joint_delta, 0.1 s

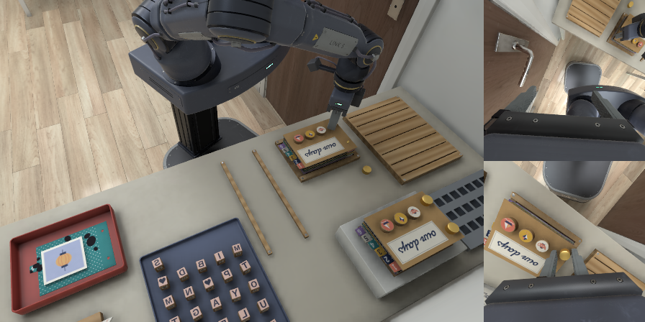R joints -2 61 38 94 -61 63 -129, 448 15 62, 0 -1 -100, -33 94 -1, 28. L joints 3 -17 10 109 -17 90 7, 273 270 355, 0 0 -100, 0 -100 0, 110. Torso joints 502. Base. Camera 677 -570 668, -41 42 -81, 71 70 1

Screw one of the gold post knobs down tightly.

R497498496499505498523487 B500500500
